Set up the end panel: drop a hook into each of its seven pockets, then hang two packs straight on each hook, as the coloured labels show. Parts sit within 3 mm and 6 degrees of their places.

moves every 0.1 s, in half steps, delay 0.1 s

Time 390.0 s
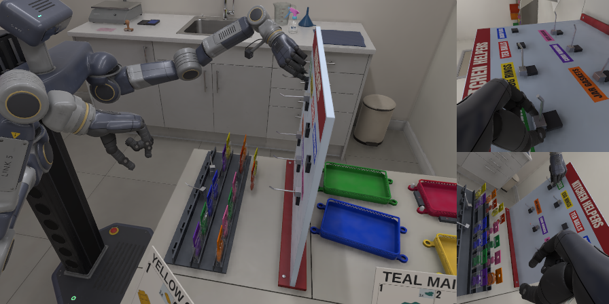C537 R453600377528596495570483569015t515525625i515567626m506543575r490540566l479539559e388617334 L560597476579558482519503598008t516470625i517438626m506455563r490457556l478458551e464605523

Lt500505499i499495499m500501506r500502506l500501503
Lt499504500i499496500m500500506r500502504l501503504
L495498503i499498501m500500506r500502507l501502505
L485490505m500500502l500500503
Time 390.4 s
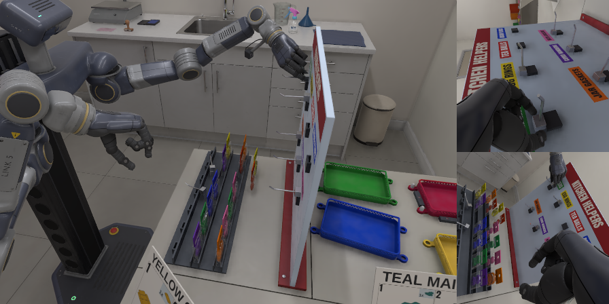C537 R453600377528596495570483569015t515525625i515567626m506543575r490540566l479539559e388617334 L560597476579558483519503598015t516475624i516432625m506456569r490459560l478461555e464605523

R497500504 L470480508m500500502r500501505l500500503
R500512513498498496500 L450476511m500500502r500500502
R504528527497494493500 L430480516e490528558
R508546545494492487500 L416488523m500500502l501500501e483534570
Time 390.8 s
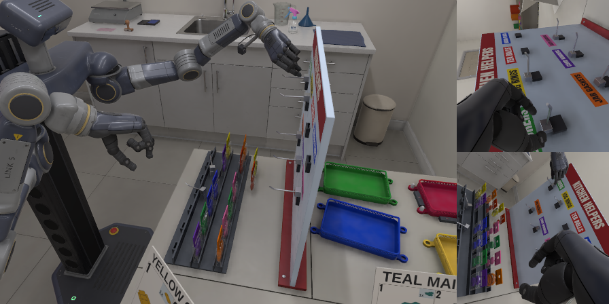C537 R453602379530595494569483570015t515525625i515567626m506543575r490540566l479539559e388618334 L552593477580558483519503598016t515475624i515431626m506457572r490460566l478461558e463608528

R513560558491490482500 L408496529497498504500m500500502
R514570566492486479500 L410502544495494509500
R515576568492486479500 L420508559494492514500
R516578570490488480500e508566516 L429514568491490518500
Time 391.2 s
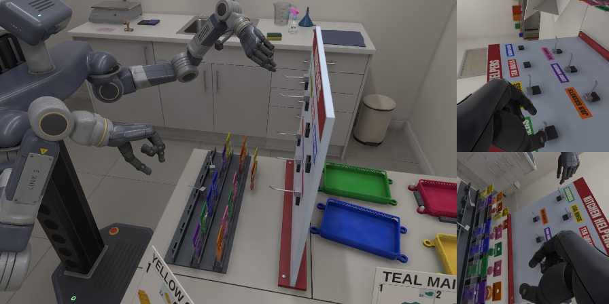C537 R457615391543590492560478577015t515525625i515567626m506543575r490540566l479539559e390630335 L533593485578561484516506599016t515475624i515431626m506457574r490460566l479461559e458617543

R517578572488488479500e507560519 L431516573489488519500
R517576572486490480500 L432516575489488519500
R517576572487492482500 L434516574492488520500e458520551
R517578572486494485500 L434516574492486520500
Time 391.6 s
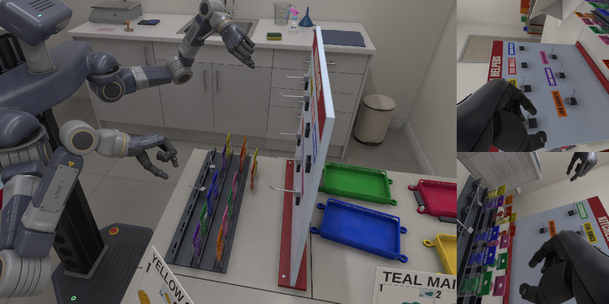C537 R461630405555583488551478583015t515525625i515567626m506543575r490540566l479539559e392644339 L520596499572568486507514599016t515475624i515431626m506457574r490460566l479461559e451624555

R517578572484496486500 L435516572492486520500
R517578572481498485500 L442514564491488518500
R519578571480502485500 L451512555492490515500
R519578571479504488500 L462510541495494512500
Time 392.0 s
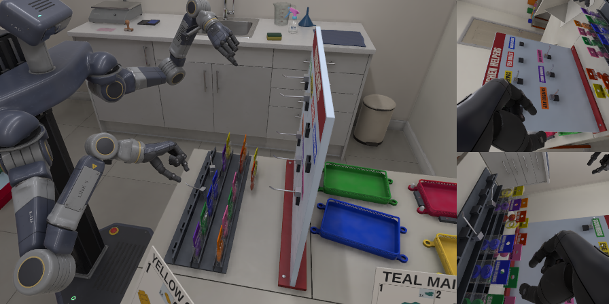C537 R466647420564574481546483587015t515525625i515567626m506543575r490540566l479539559e399653346 L506600515563576487495520598016t515475624i515431626m506457574r490460566l479461559e441629565

R522578572480506490500 L475506526497496508500
R522578572479506488500 L488502512
R520578568477506489500 L495498503
R518574556480506490500e540520559
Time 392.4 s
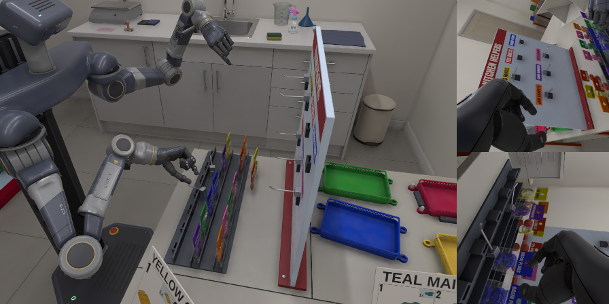C537 R470664436569565467548493587015t515525625i515567626m506543575r490540566l479539559e412660359 L501602521559580487490523597016t515475624i515431626m506457574r490460566l479461559e437631568

R517566540485504492500e523516542
R513550518e502514519
R509534500499500498500e491510500
R505516493
